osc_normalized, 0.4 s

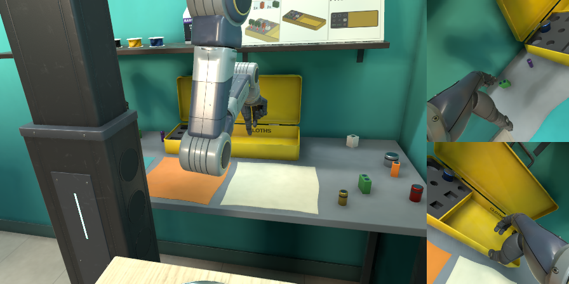R 410 -213 114, 7 -5 -100, 100 0 7, 44, tips 14 17 124, 24 76 126, 7 77 126, -10 40 66, -22 39 59. L 448 314 117, 0 0 -100, -96 27 0, 96, tips 15 12 123, 21 -106 124, 4 -106 125, -13 -107 122, -28 -104 102. Base. Camera -551 -370 480, 88 27 -39, 26 -96 -6

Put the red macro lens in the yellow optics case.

[-0.207, -0.502, 0.000, -0.043, -0.003, -0.035, 0.06, 0.000, 0.000, 0.000, 0.001, 0.008, 0.000, 0.000, 0.000, 0.000, 0.000, 0.000, 0.000, 0.000, 0.000, 0.000, 0.000, 0.000, 0.000, 0.000, 0.000, 0.000, -1.00, 0.000, 0.000, 0.000, 0.000, 0.000, 0.000, 0.000, 0.000, 0.000, 0.000, 0.000, 0.000, 0.000, 0.000, 0.000, 0.000, 0.000, 0.000]
